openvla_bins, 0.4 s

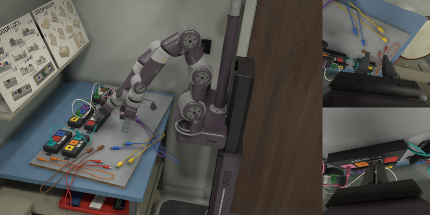R -340 45 1872, -69 50 52, -28 48 -83, 11. L -156 85 1553, -30 81 51, -10 50 -86, 36. Base. Camera 1074, 6 -86 -51

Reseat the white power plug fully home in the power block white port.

126 125 126 128 127 130 5 128 128 128 128 128 128 99 128 128 128
